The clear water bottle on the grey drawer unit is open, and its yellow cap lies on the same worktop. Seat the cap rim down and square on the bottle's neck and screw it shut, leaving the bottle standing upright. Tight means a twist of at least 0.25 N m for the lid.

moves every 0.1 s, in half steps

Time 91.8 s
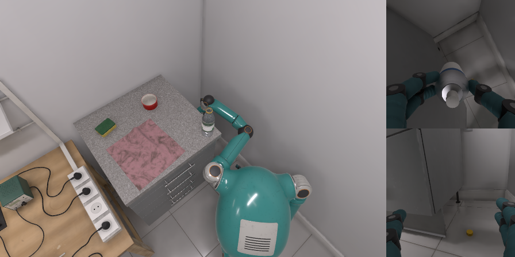C558 R573921411414499551551506586126t500425646i512574647m488574647e635882319 L506835486478597514596519518041t500533645i512476646m488473646e576796430

L511390474521470508500e517484484
L514404476516476508500e516488486
L511420477514482507500e512494488
L511438481511486505500e509496491
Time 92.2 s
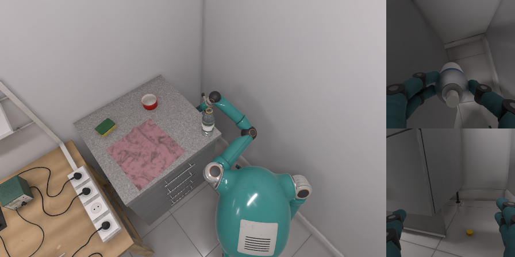C558 R573921411414499551551506586126t500425646i512574647m488574647e635882319 L508810480468592523588520543041t500533645i512476646m488473646e579793427

L510454485506490505500e504498495
L506470492505494504500
L502486496
hold
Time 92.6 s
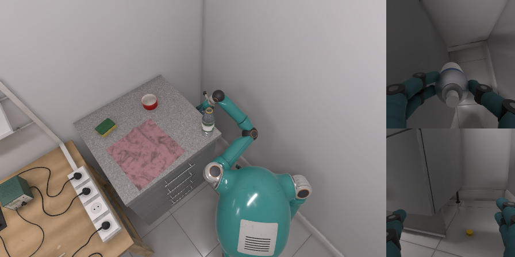C558 R573921411414499551551506586126t500425646i512574647m488574647e635882319 L510803478464590525585520548041t500533645i512476646m488473646e580793426

hold
hold
R500496500 L500496500
R501486498e495490496 L501486498e493500505
R501472498e495478493 L501470498e488492510
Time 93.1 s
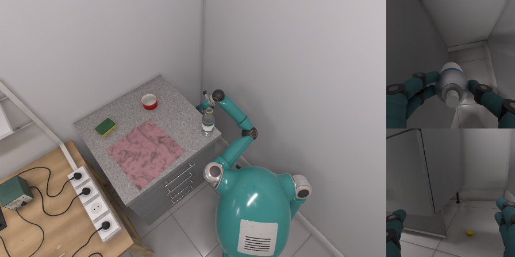C558 R573920411414499551551506586126t500425646i512574647m488574647e635882318 L510802478464590525585520548041t500533645i512476646m488473646e580792426

R500456500e497470492 L499454497e485478508
R499446502e500466491 L501442498e484466505
R500448500e501464494 L501446498503500499500e486464502
R500452500502500501500e500462496 L501450498e487462498
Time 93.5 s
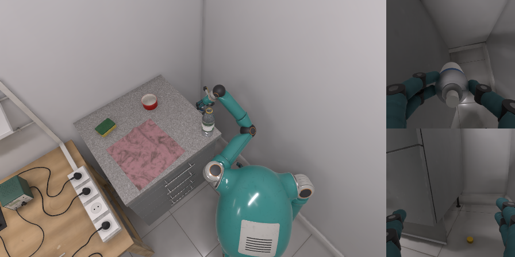C558 R573910411414499551551506586126t500425646i512574647m488574647e634874316 L510792477464590525585520548041t500533645i512476646m488473646e576786427

R499456502e498462499 L500454500e488462497
R499458502e498462499 L500458500e488462497
R502462501e498462499 L502464501m500517496e488468497
R501474498498500499500e496462503 L501474503e491476496
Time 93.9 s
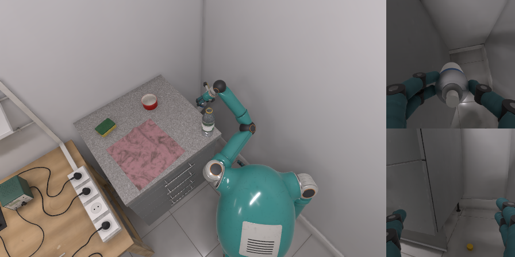C558 R573900411414499551551506586126t500425646i512574647m488574647e634866316 L510781477465590526585520548041t500533645i512476646m488473646e574778427

Re496478505 L501492503e494492499
L501502503498500499500
hold
hold
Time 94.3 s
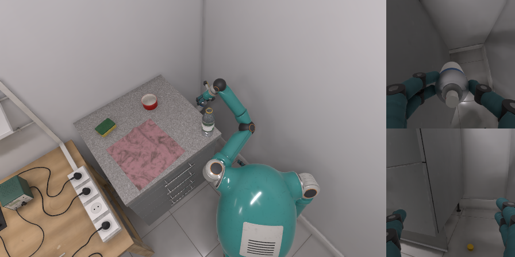C558 R573899411414499551551506586126t500425646i512574647m488574647e634863316 L510781478465590525585520548041t500533645i512476646m488473646e573778427

hold
R500500500
Le512484488
L498496499e522466477
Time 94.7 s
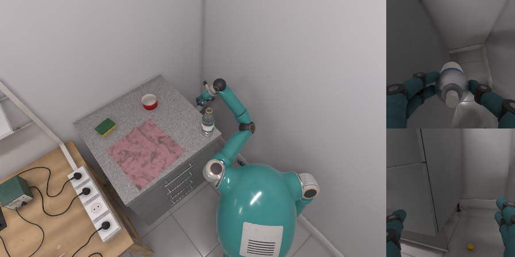C558 R573899411414500551551506586126t500425646i512574647m488574647e634863316 L510781478465590525585520548041t500533645i512476646m488473646e574776426

Le520460477
Le519458476
Le519460474
Le514472480
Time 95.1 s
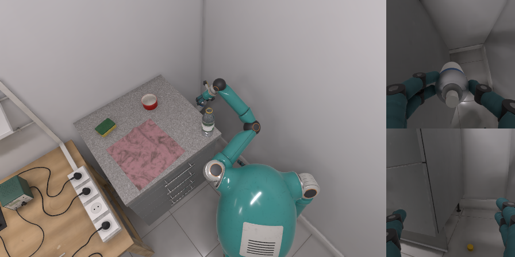C558 R573898411414499551551506586126t500425646i512574647m488574647e634864316 L510781478465590525585519548041t500533645i512476646m488473646e578767421

Le504488493
L498496499501500503500
hold
L502502501
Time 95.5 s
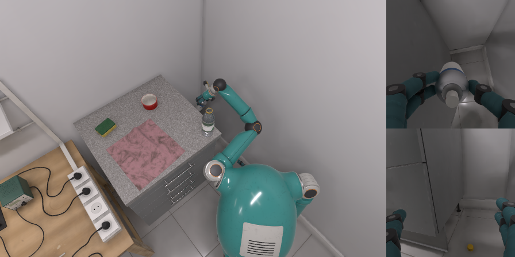C558 R573898411414499551551506586126t500425646i512574647m488574647e634863317 L509780478464590525585520548041t500533645i512476646m488473646e579766420

hold
R500496500 L501494498
R500486500e501490498 L501484498e496490500
R500474500e500478500 L499470497e493482501
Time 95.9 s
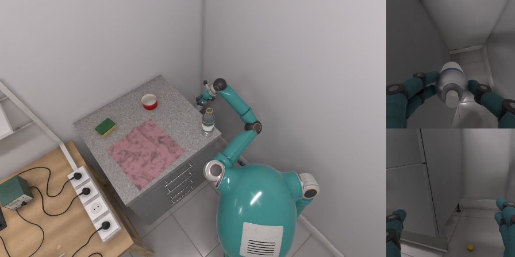C558 R573897411414499551551506586126t500425646i512574647m488574647e634862316 L510779478464590525585520548041t500533645i512476646m488473646e579765420

R500462500e499464502 L499458497e492472498
R502456501502500501500e497458501 L499454497501500498500e490464497
R501446503e499456497 L501446498e488458497
R499448502e499458497 L501448498e488458497
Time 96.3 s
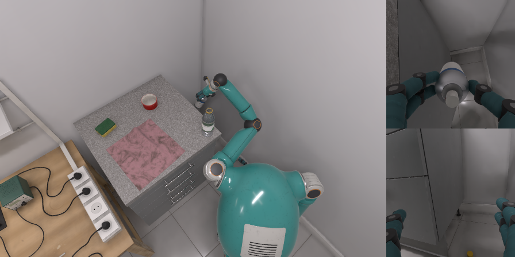C558 R573887412414499551551505586126t500425646i512574647m488574647e633854316 L509769477465590526585520548041t500533645i512476646m488473646e576758419

R500456500e499458497 L500454500e492460494
R500460500e498458499 L500458500e492462494
R500462500e497458501 L500460500e495464493
R500462500e497458501 L500460500e495462493
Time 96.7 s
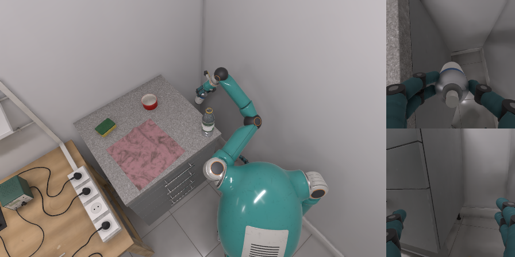C558 R573879412414499551551505586126t500425646i512574647m488574647e633845316 L510760477465590526585520548041t500533645i512476646m488473646e574749418

R500460500501500498500e497458501 L502460501e494462495
R500458500e498458499 L500458500e494462495
R500458500e498460499 L500458500e494460495
R500460500e498462499 L500460500e494462495
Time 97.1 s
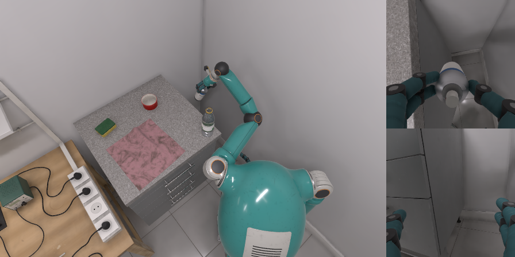C558 R573870412414499551551505586126t500425646i512574647m488574647e633835316 L509751477465590526585520548041t500533645i512476646m488473646e572740417

R500462500e498462499 L502460501e494464495
R500464500e497462501 L502462501e493466496
R500462500e497462501 L502462501e493466496
R500462500e498462499 L499462502e493464496
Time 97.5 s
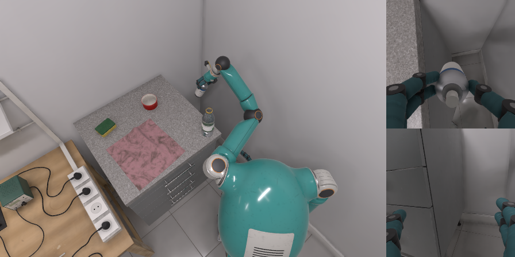C558 R573860412414499551551505586126t500425646i512574647m488574647e632827316 L510742477465590526585519548041t500533645i512476646m488473646e571732416

R501462498497500501500e498462499 L499462502e493464496
R501464498e498462499 L500464500e495466497
R501472498e496462503 L500472500e495472497
R499482497e496474503 L500484500
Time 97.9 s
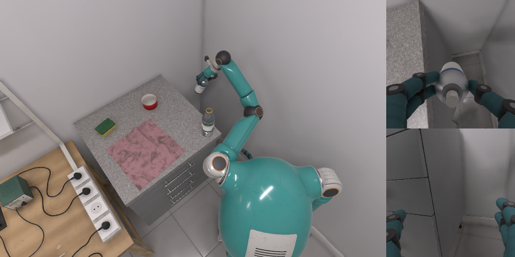C558 R573853411414499551551506586126t500425646i512574647m488574647e632819316 L510734478465590526585519548041t500533645i512476646m488473646e570725416

Re497490501 L502496501499500502500
L502500501
hold
hold
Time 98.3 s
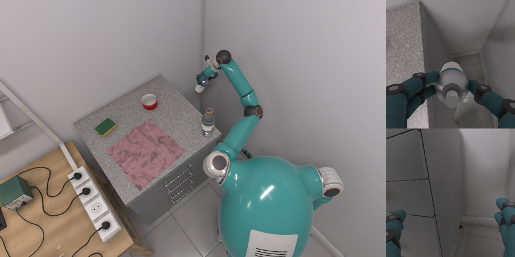C558 R573852411414499551551506586126t500425646i512574647m488574647e631817316 L510734478464590525585520548041t500533645i512476646m488473646e570725415

hold
R500500500 L498496499
L486492493499498497500
L457482479497492492500
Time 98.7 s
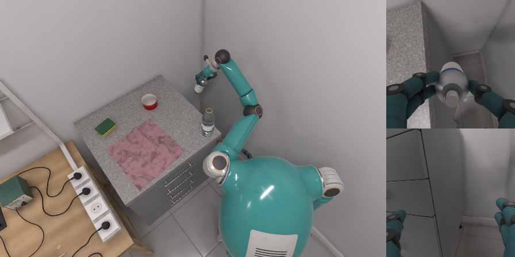C558 R573852411414499551551506586126t500425646i512574647m488574647e631817316 L508734477465590525585520549041t500533645i512476646m488473646e569724416

L420472459494486486500e458444517
L391470435490482479500e447412512
L379474411490480475500e437400507
L384490396489480472500e431402500
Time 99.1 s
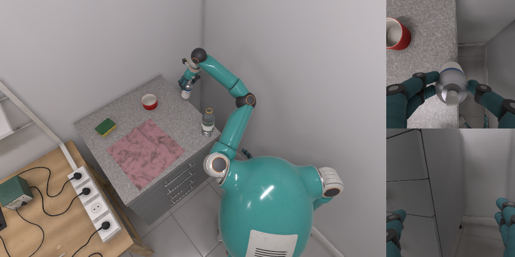C558 R573852411414499551551506586126t500425646i512574647m488574647e631818316 L484728461478597514580509560041t500533645i512476646m488473646e558708419

L404506395489486472500e436408489
L436516413492494476500e450426484
L467514441495498484500e469454487
L488506474e487480494
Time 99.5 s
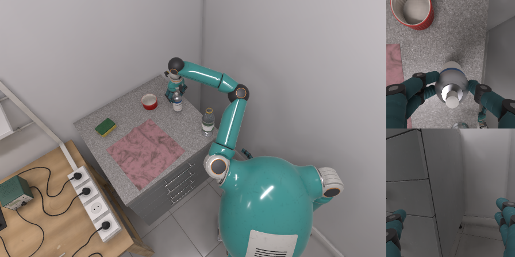C558 R573852411414499551551506586126t500425646i512574647m488574647e631817316 L473732444494599509578499563041t500533645i512476646m488473646e546692416

L498502495e498496499
hold
hold
hold
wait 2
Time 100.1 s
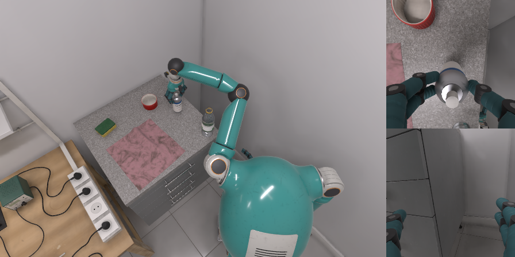C558 R573852411414499551551506586126t500425646i512574647m488574647e631817316 L473732444493599508578500563041t500533645i512476646m488473646e546692416

L502496501
hold
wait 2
L500500500
L499504497
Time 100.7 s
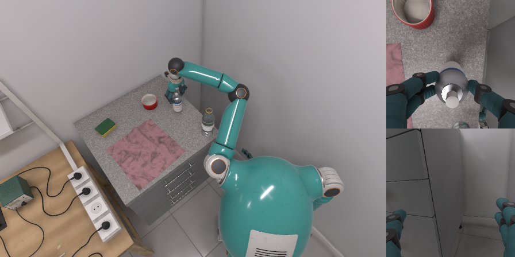C558 R573852411414499551551506586126t500425646i512574647m488574647e631817316 L473731444493599508578500563041t500533645i512476646m488473646e546692416

L499508497
L498510499
L500510500
L500510500
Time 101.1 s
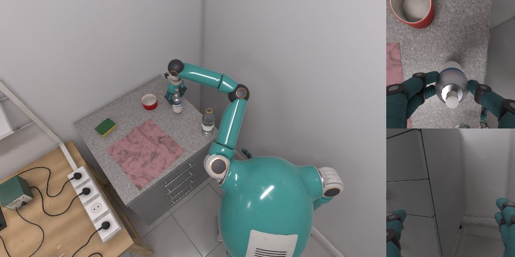C558 R573852411414499551551506586126t500425646i512574647m488574647e631817316 L473734444493599508578500563041t500533645i512476646m488473646e547693416

L500510500
L500510500
L500510500m500518494
L500510500
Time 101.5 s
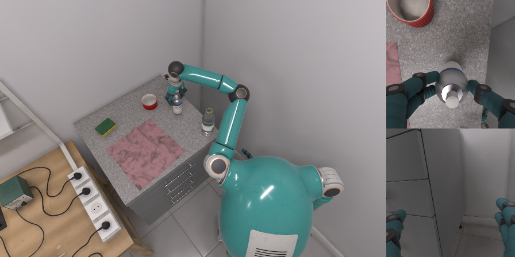C558 R573852411414499551551506586126t500425646i512574647m488574647e631817316 L473736444493599508578500563041t500533645i512476646m488473646e547694417

L501508498
L501506498
L500506500
L500506500
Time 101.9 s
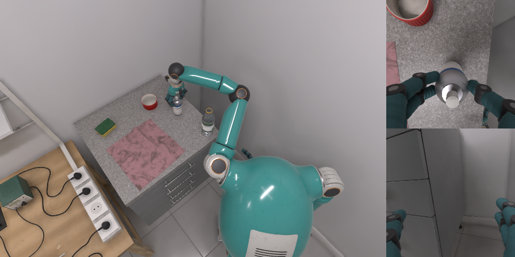C558 R573852411414499551551506586126t500425646i512574647m488574647e631817316 L473738444493599508578500563041t500533645i512476646m488473646e548695417

L500506500
L500498500
L500498500
hold
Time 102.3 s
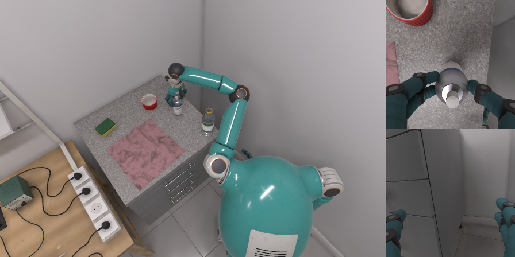C558 R573852411414499551551506586126t500425646i512574647m488574647e631817316 L473738444493599508578500563041t500533645i512476646m488473646e548695417

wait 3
L500500500t500481495i500514496m500515496
Lt500492499i500506499m500506499
Lt500501500i500499500m500499500
Lt500502500i500498500m500498500
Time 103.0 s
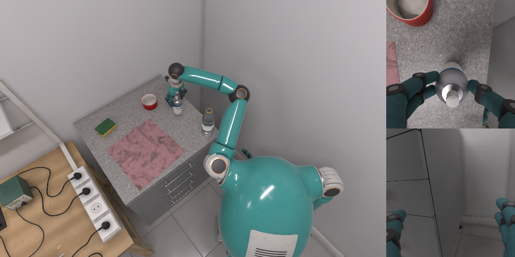C558 R573852411414499551551506586126t500425646i512574647m488574647e631817316 L473738444493599508578500563042t500533645i512476647m488473646e548695417

Lt500503500i500497500m500497500
Lt500503500i500496500m500496500
Lt500510500i500485500m500489500
Li500485500m500489500
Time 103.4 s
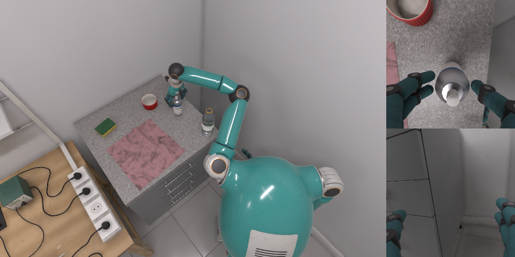C558 R573852411414499551551506586126t500425646i512574647m488574647e631817316 L473738444493599508578500563059t500541645i512466647m488465646e548695417

Lt500504500m500491500
hold
hold
L500490500
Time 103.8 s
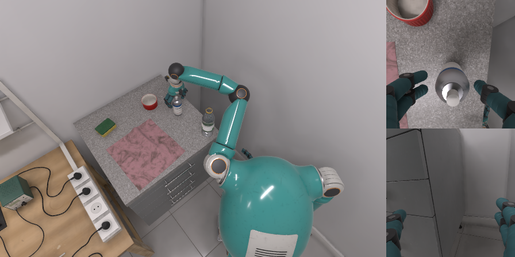C558 R573852411414499551551506586126t500425646i512574647m488574647e631817316 L473738444493599508578500563068t500543645i512458647m488459646e548695417

L501474498
L502456496
L502440496
L501438498
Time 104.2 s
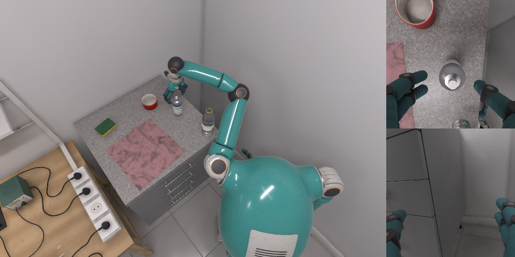C558 R573852411414499551551506586126t500425646i512574647m488574647e631817316 L473727444493599508578500563068t500543645i512458647m488458646e546691416

L501442498
L501458498
L501474498
L502486501
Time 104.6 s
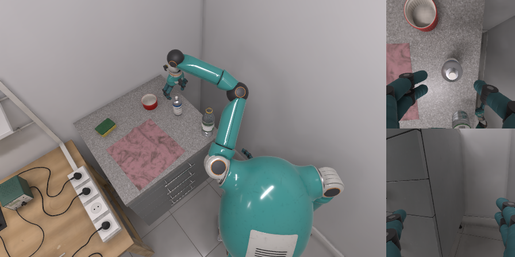C558 R573852411414499551551506586126t500425646i512574647m488574647e631817316 L473719443493599508578500563068t500543645i512458647m488458646e544686414

hold
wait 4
L498502499
hold
hold
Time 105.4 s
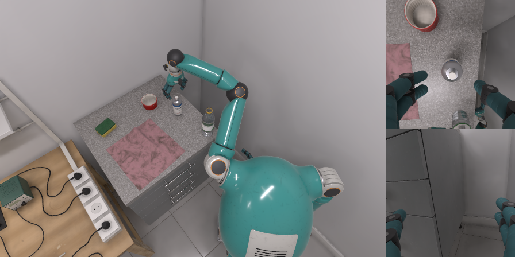C558 R573852411414499551551506586126t500425646i512574647m488574647e631817316 L473719443493599508578500563068t500543645i512458647m488458646e544686413

hold
L509496500504482497500t500499500
L521492499507462495500t500494500i500505500m500505500
L530490502512446493500t500497500i500503500m500503500
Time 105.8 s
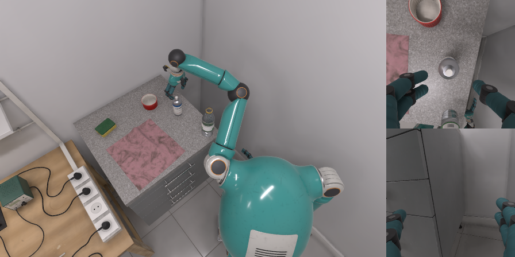C558 R573852411414499551551506586126t500425646i512574647m488574647e631817316 L476718443494599511564496576063t500540646i512460647m488460646e545687413

L535490506513436491500t500494500i500505500m500505500
L537494511514432489500t500486498i500511499m500511499
L534500517514430489500t500496500i500503500m500503500
L534506521515428487500t500503500i500499500m500499500
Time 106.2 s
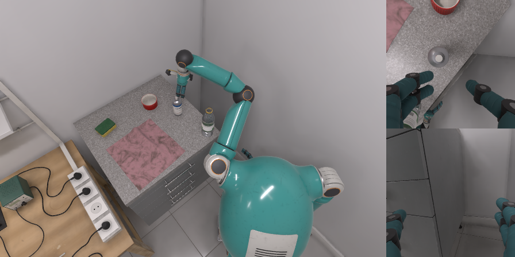C558 R573852411414499551551506586126t500425646i512574647m488574647e631817316 L483717446493598517524485596047t500531645i512467646m488467646e551691414

L534510526516430486500
L532514531515430483500
L532518534515430483500
L532522538516430481500e528516494
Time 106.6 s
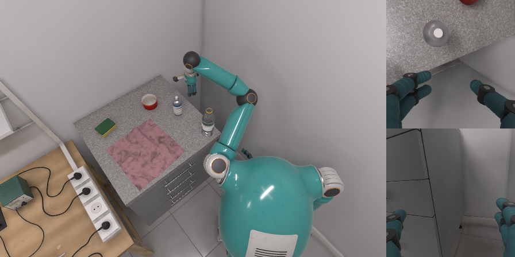C558 R573852411414499551551506586126t500425646i512574647m488574647e631817316 L491721454493596526464474590057t500538645i512464647m488464646e557698415

L533524541517432479500e532506485
L535526542515432478500e529518492
L534530544515432478500e525530499
L534536548516432477500
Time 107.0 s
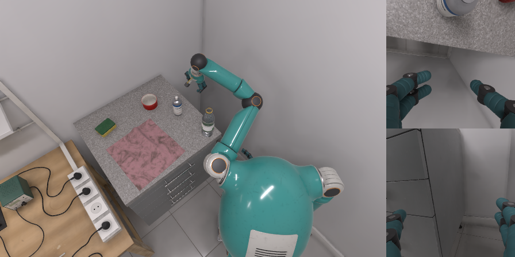C558 R573852411414499551551506586126t500425646i512574647m488574647e631817316 L498727463493594533421474556057t500538645i512464647m488464646e563702413

L539538548515432474500
L541540547516434472500
L541540549516434472500
L543542548517434470500
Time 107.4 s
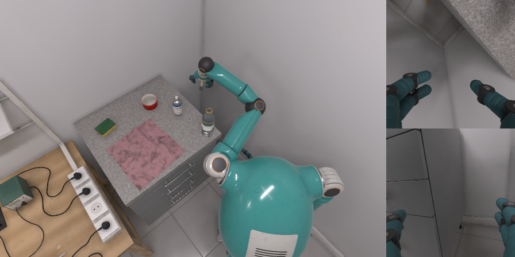C558 R573852411414499551551506586126t500425646i512574647m488574647e631817316 L507736474493591540401489508057t500538645i512464647m488464646e568711413

L546544547516434468500
L549546544516436468500
L549544544516438468500
L545538535513448473500
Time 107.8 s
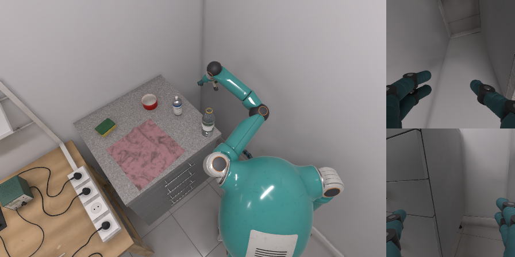C558 R573852411414499551551506586126t500425646i512574647m488574647e631817316 L517745484493588547408513462057t500538645i512464647m488464646e574719411

L534528526511460478500
L518516513506478487500
hold
L500500500
hold
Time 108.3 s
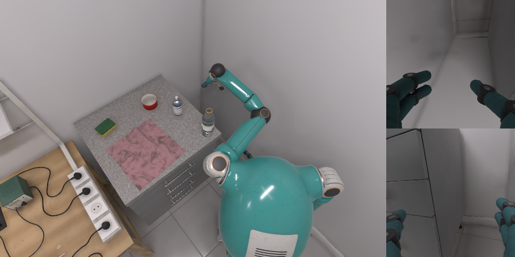C558 R573852411414499551551506586126t500425646i512574647m488574647e631817316 L521748487493587549416521450057t500538645i512464647m488464646e577722409

hold
R500506500 L500506500e498512504
R500514500e500512500 L500514500e496526507
R501522498e500520500 L500524500498500499500e498536508
